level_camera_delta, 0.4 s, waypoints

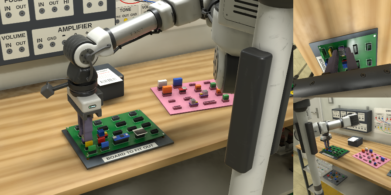R -145 582 899, 0 100 0, -48 -1 88, 20. Base. Camera 628, 1 47 88, 100 -2 0

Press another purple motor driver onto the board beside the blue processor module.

R520480520499501500504 B500500500
